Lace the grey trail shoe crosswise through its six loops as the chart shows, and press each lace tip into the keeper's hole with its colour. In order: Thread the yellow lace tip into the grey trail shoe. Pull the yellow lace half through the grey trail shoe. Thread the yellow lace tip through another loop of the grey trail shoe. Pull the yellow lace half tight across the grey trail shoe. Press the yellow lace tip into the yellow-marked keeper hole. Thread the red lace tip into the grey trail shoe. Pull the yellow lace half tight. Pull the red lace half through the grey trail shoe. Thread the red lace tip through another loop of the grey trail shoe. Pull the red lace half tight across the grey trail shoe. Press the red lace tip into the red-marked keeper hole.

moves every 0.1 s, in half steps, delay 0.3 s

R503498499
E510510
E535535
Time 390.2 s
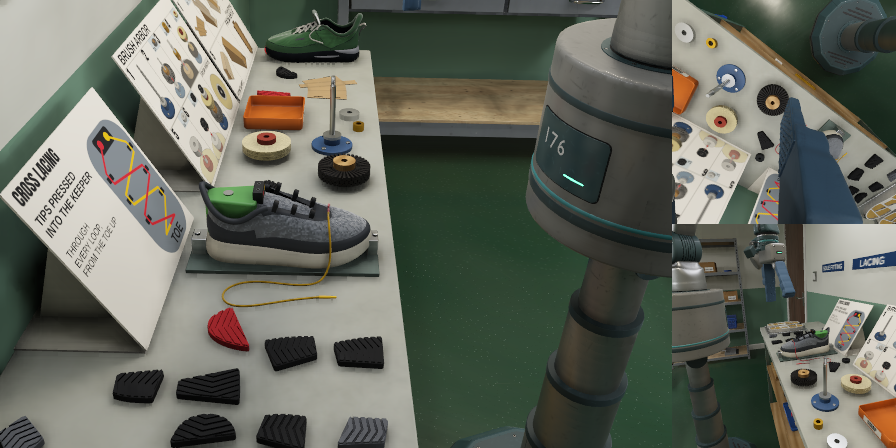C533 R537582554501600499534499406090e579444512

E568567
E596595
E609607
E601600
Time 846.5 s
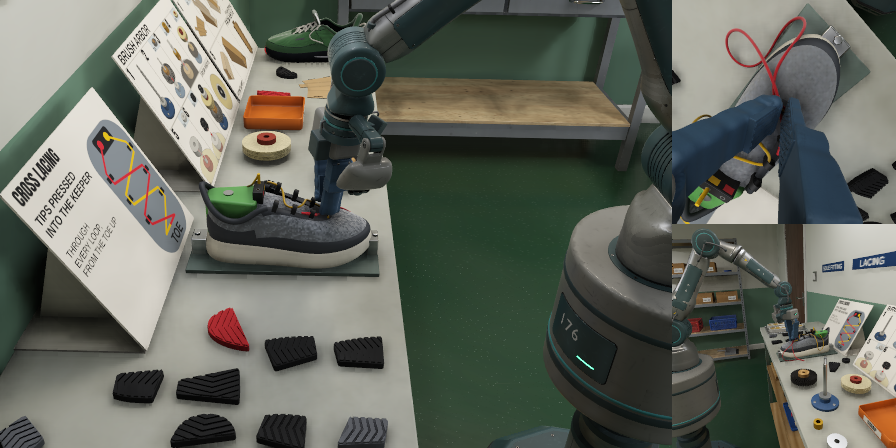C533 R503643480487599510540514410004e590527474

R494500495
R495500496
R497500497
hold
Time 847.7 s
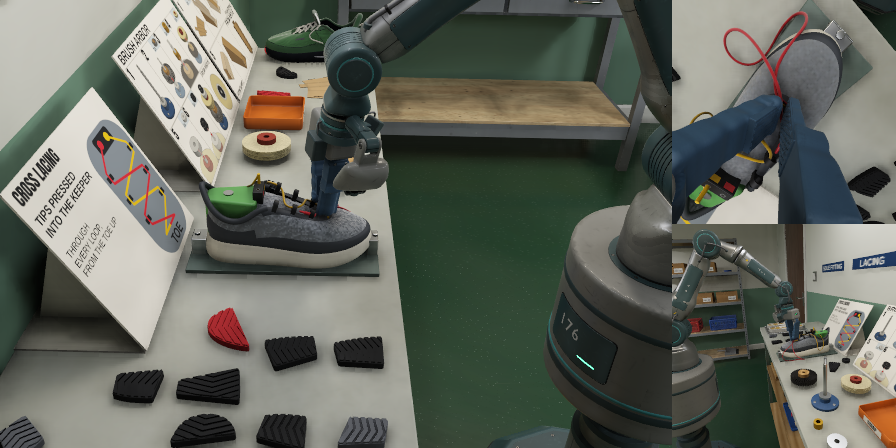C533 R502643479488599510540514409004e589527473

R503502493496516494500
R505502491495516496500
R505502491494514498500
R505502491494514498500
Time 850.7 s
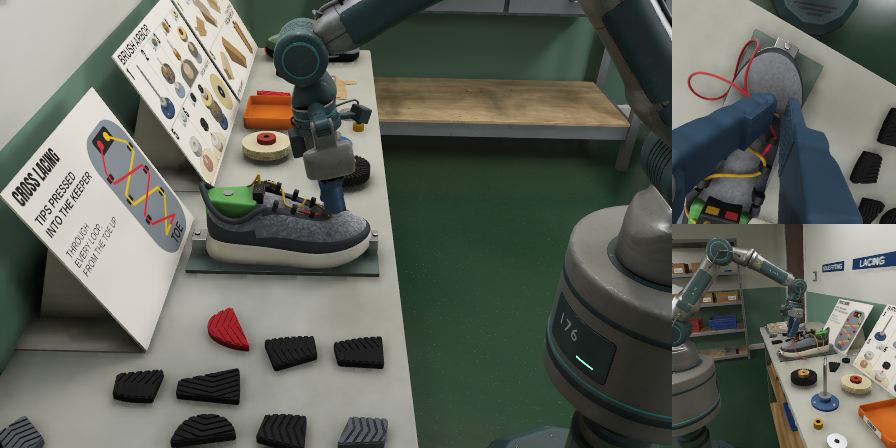C533 R506640475517598500515497401009e580533475

R496508502501510520500
R496508502501508516500
R498502500502504510500
hold
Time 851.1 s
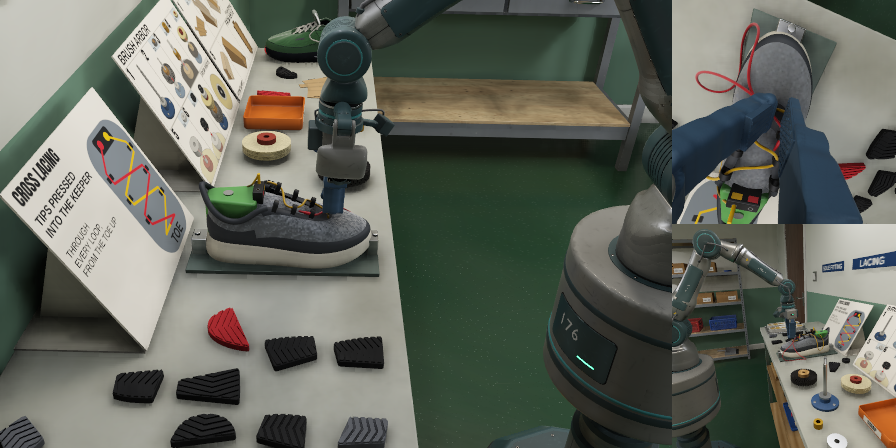C533 R505641476494600499504499400009e590527475

hold
hold
R502502498500500500503
R502504498500500500503
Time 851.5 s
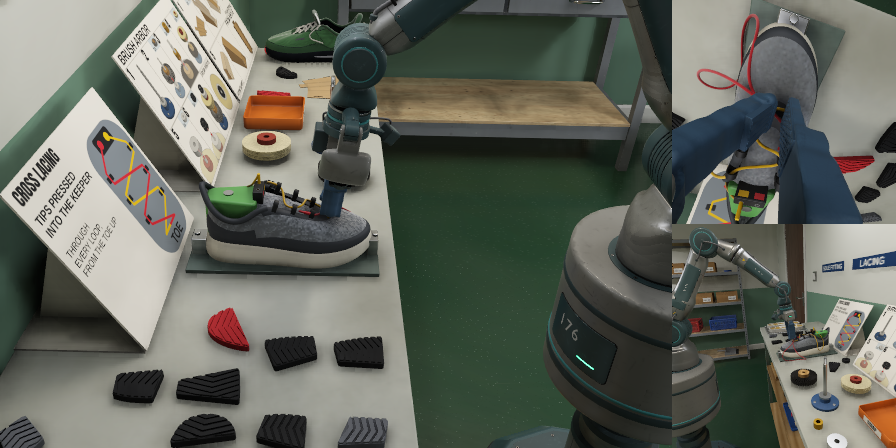C533 R504642477487599500501500400009e592526475

R500506500500500500503
R500504500500500502503
R498506500500500502496
R496506498
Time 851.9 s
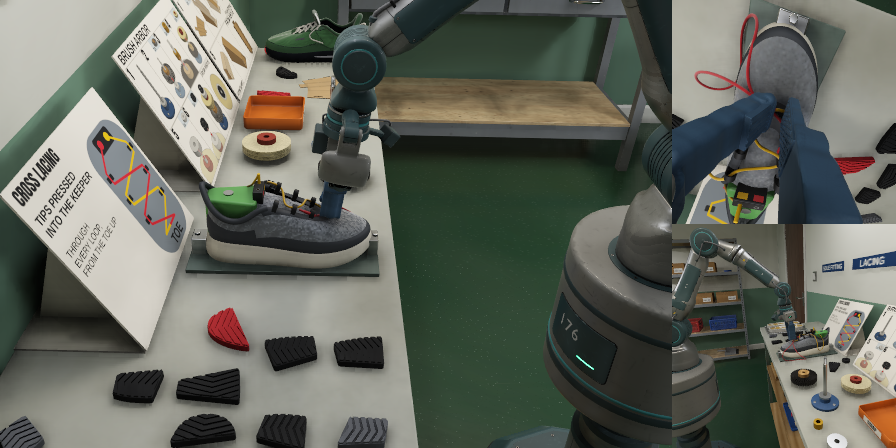C533 R504643477487599500501500400010e591526475

R494504498
hold
R492504498500500504500
R490504498
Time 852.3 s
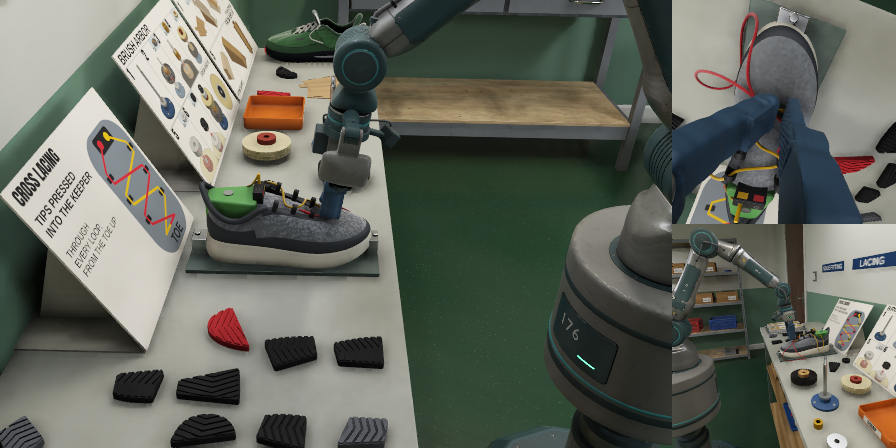C533 R503643477486599500501500400006e591526475

hold
hold
hold
hold
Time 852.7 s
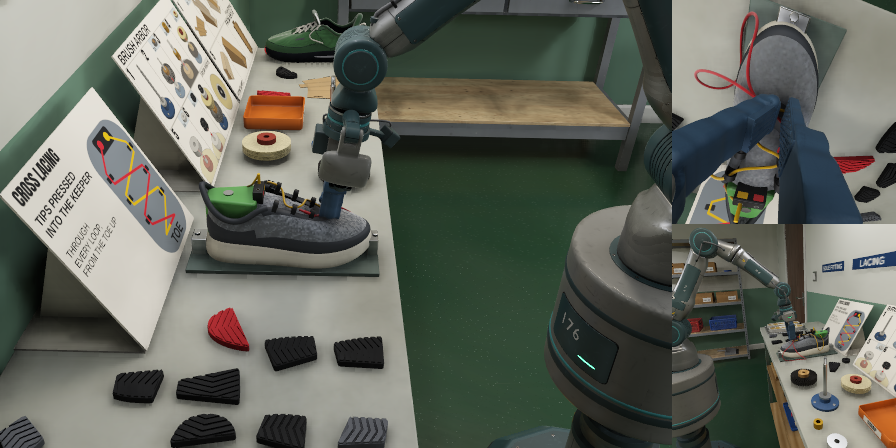C533 R503643477486599499501500400006e591526475

R490502498
hold
R492500498
hold
R494500498
